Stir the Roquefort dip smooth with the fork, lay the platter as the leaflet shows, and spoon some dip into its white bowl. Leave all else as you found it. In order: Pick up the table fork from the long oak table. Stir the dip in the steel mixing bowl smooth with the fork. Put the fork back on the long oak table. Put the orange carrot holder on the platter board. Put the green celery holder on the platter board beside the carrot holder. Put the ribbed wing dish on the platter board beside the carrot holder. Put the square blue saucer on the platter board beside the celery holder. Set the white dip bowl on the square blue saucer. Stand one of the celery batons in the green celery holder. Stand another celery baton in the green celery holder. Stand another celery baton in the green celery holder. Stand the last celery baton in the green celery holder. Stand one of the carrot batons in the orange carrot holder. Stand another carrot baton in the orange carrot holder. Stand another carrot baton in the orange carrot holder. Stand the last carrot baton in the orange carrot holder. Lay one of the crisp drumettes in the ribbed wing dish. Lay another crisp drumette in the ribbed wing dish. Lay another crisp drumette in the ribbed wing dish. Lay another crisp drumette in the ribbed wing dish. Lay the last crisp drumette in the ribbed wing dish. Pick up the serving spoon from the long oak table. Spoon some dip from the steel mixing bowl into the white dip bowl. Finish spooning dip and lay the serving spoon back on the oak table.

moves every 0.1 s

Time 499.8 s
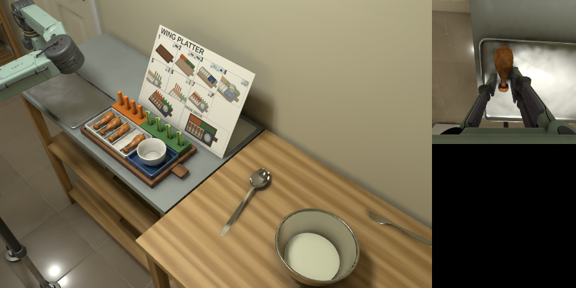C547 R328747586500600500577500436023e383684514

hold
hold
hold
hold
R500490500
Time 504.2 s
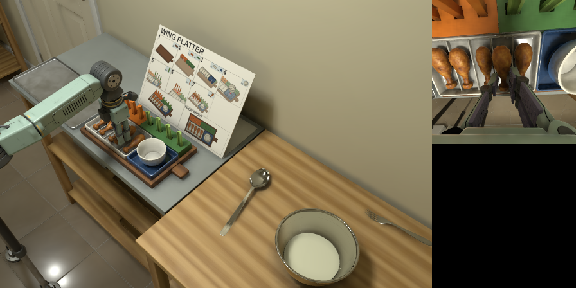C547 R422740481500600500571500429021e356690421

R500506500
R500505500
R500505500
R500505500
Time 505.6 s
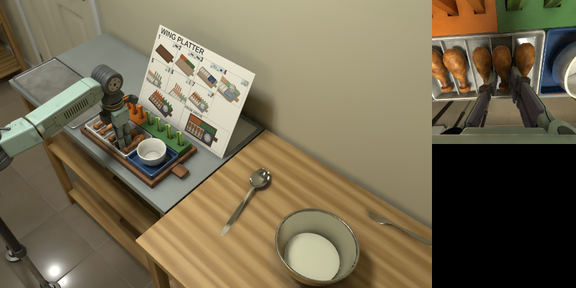C547 R422742481500600500571500429025e356691420

R500489500
R500483500
R500481500
R500485500
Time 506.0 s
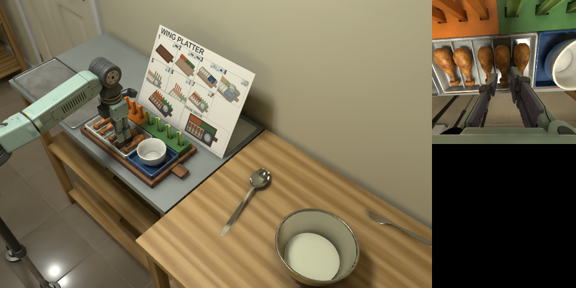C547 R422735481500600500570500429025e356688421

R500491500
R500496500
hold
hold
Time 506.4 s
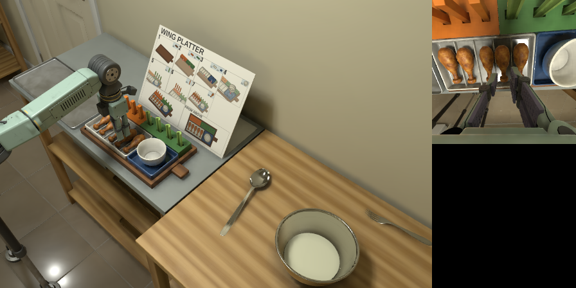C547 R422734481500600500570500429025e356687421

R498499503499496500500
R496498507499491500500
R494496514500484500500
R491494520500476500500
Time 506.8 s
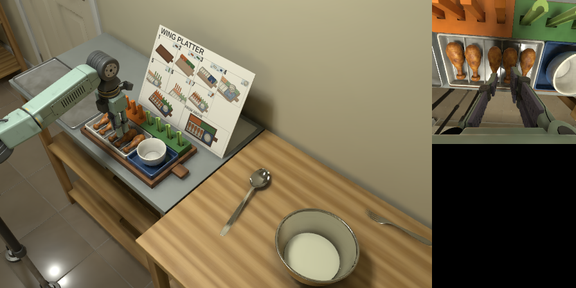C547 R420733485500600500582500443025e357687422

R486492528500467500500
R483491533500460501500
R482490537500456501500e511492513
R481490538500455500500e510487515
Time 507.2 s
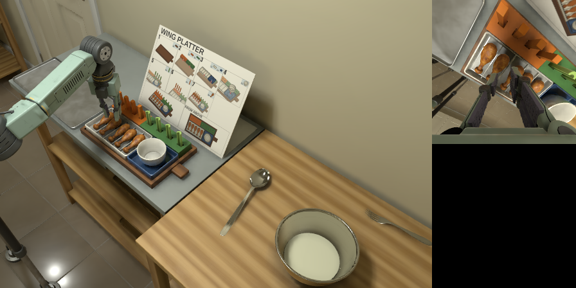C547 R413729499500600499600500499025e361685427

R480490539500453500500e513493516
R481490538501454501500
R482490538501454501500
R481490538500454500500e513489521
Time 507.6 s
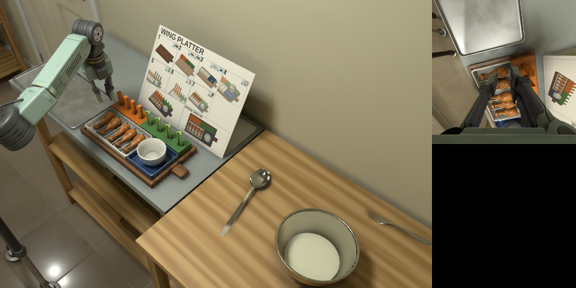C547 R404724516500600500577500564025e368684434

R480490539500454500500e513486524
R481489538500454500500e516494526
R481489539500453501500
R482490538500454500500
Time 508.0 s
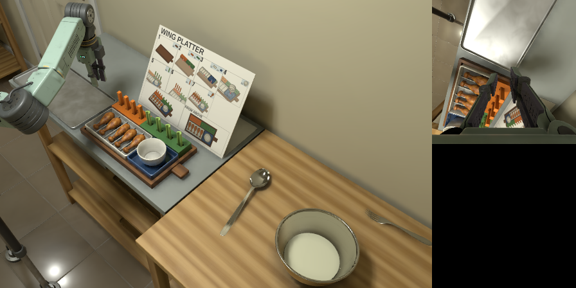C547 R396719532500600499519501598025e374681446

R481490538501453500500e514495530
R481490538501454500500e510489530
R481490537500456500500e512494533
R483491534500459500500e513502534
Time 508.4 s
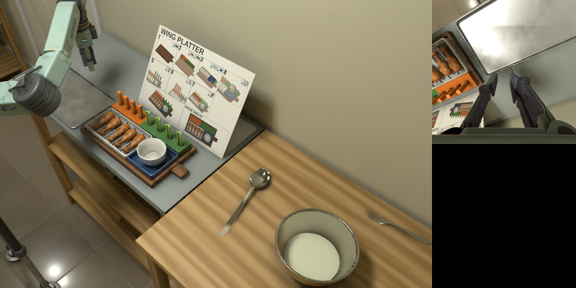C547 R388715548500600500454500589025e380678460

R485492531500463500500e512504532
R487493526500468500500e509504528
R490497520500475500500e506502521
R492502515500481500500e502497513
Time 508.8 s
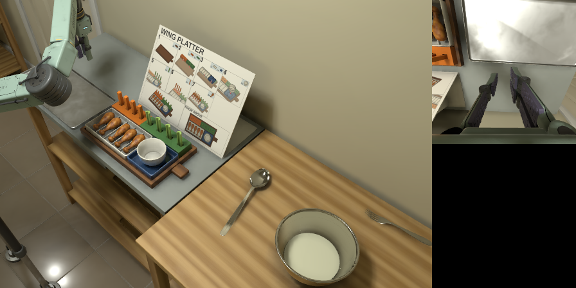C547 R382713558500600500421501561025e384680472

R495508509501489500500e498492503
R498512504501495500500e498496499
R500509501e499500498
R500504500
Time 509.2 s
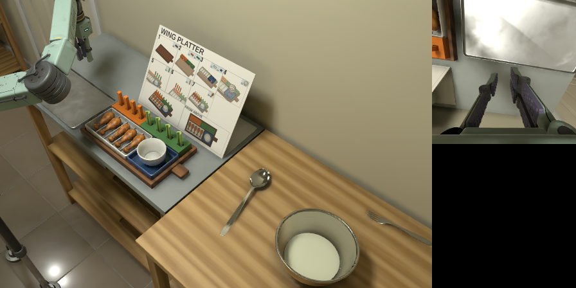C547 R381717560500600500416500555025e383678473

hold
hold
hold
B500499500
B499497500
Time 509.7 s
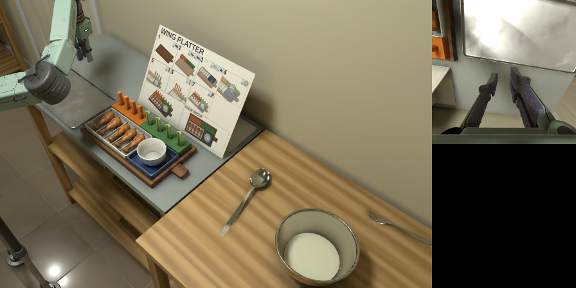C547 R382717560500600500416500555025e383678472

B499494500
B498491500
B498489500
B497487500
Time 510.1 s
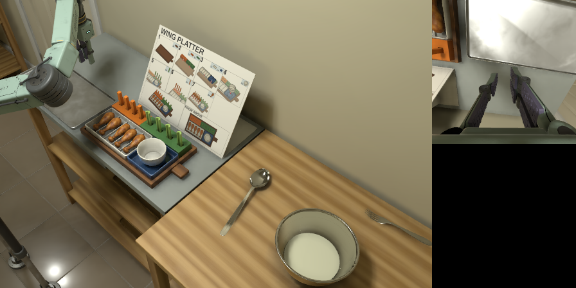C547 R384717557500600500416500555025e385678469

B497485499
B496483499
B496480500
B496478500
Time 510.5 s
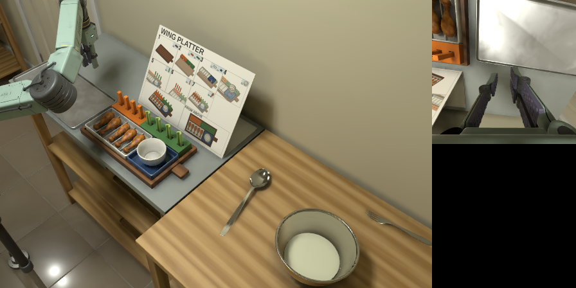C547 R389717550500600500416500555025e390678463

B495476500
B494474499
R500499500 B494472499
B494470499
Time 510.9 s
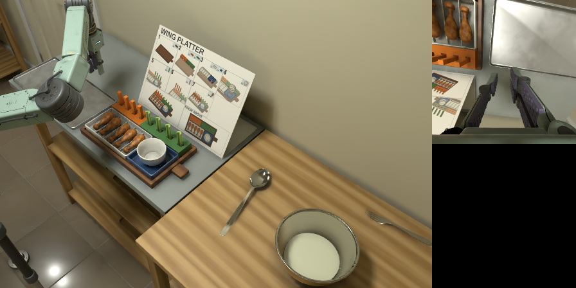C547 R396717540500600500417500555025e397678454

B494468500
B493466500
B493465499
B492463499
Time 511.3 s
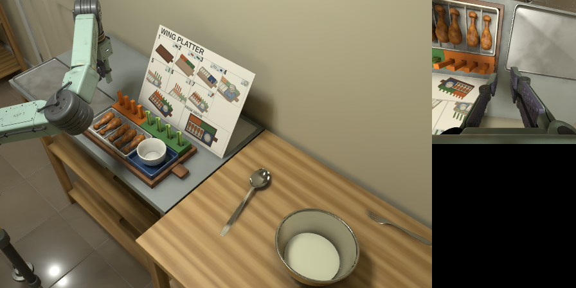C547 R406717528500600500417500555025e406678442

B492462499
B492461500
B492460499
B491457499
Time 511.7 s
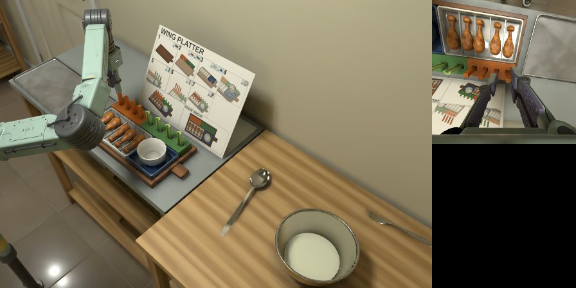C547 R416717514500600500417500556025e416678428

B491456499
B491456499
B491455499
B491455499
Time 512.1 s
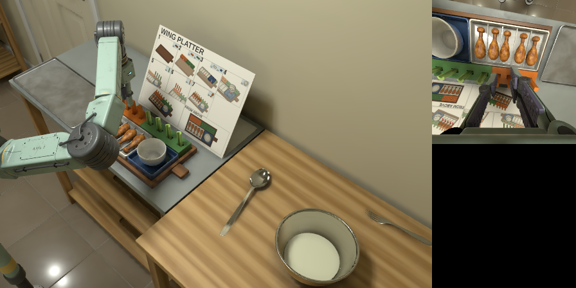C547 R428717498500600500417500556025e428678412

B491454499
B490453499
B490453500
B490453500
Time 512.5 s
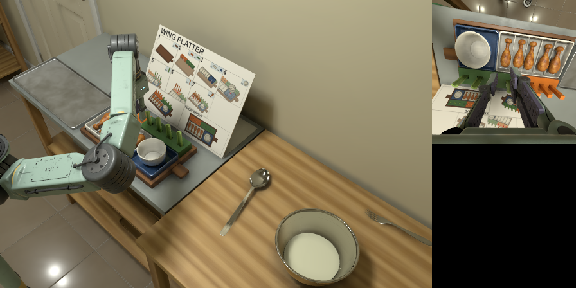C547 R441717481500600500417500556025e440678396

B491453499
B491454499
B490453499
B490454499
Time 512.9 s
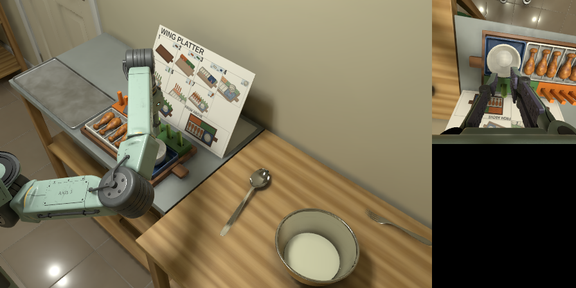C547 R453717464500600501417500556025e452678379

B491455499
B491455499
B491456499
B491457499
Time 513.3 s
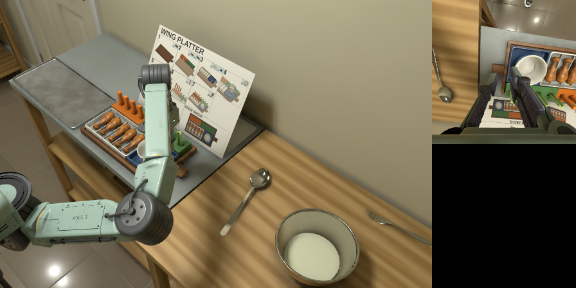C547 R465717448500600501417500556025e464678362

B491458499
B492459499
B492460500
B492460500
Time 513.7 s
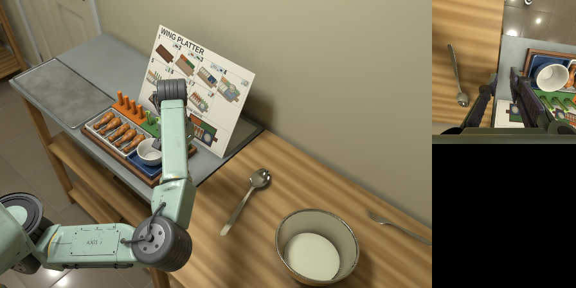C547 R476717434500600500417500556025e475678348

B492462499
B493464499
B493466499
B493467500
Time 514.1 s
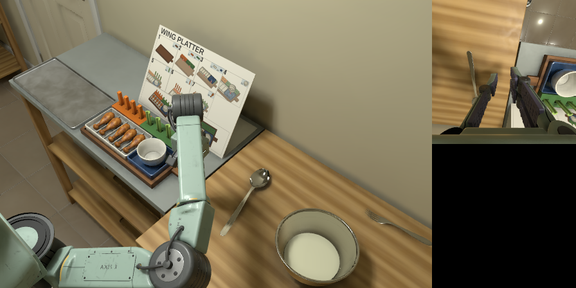C547 R486717421500600501418500557025e484678334

B493470499
B494471500
B495473500
B495474500
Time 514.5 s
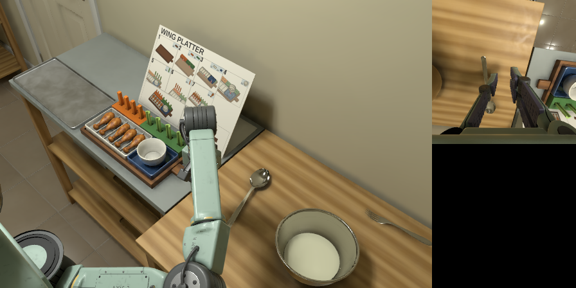C547 R493717410500600500418500557025e492678324

B495477499
B496479499
B496482500
B497484500
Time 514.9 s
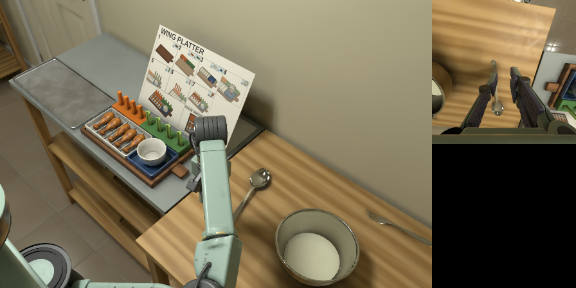C547 R498717403500600501418500557025e497678316

B497486500
B497488499
B498491500
B499493500
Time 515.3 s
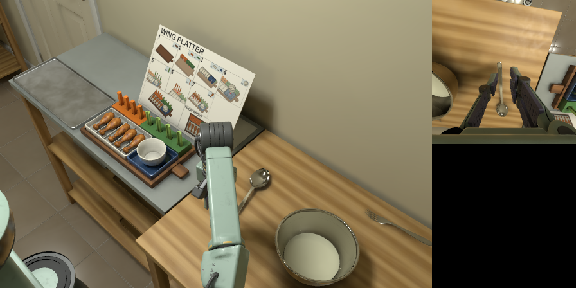C547 R501717399500600501418500557025e500678311

B499495500
hold
hold
hold
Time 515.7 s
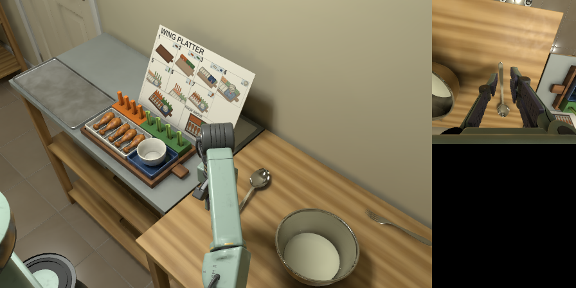C547 R502717398500600500418500557025e501678310

hold
hold
R504504506501500499500
R510509513502500498500
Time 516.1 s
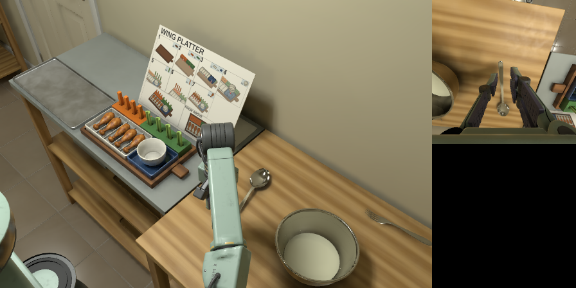C547 R503718400501600501418500557025e501678311

R519517524504499497500
R526523532506499496500
R528525535507499496500
R527523534507499495500
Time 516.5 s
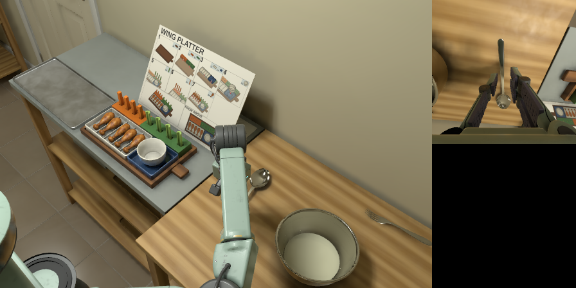C547 R514727413506599509417500556025e504684318

R522519528506500495500
R516514521504500497500
R511509514503500498500
R508506509503500498500
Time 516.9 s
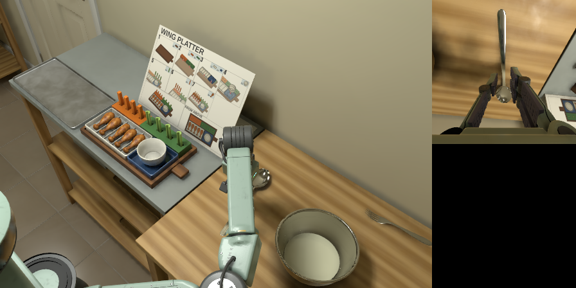C547 R520733422510598514417500556025e506688324

R504504505
R502502503
hold
hold
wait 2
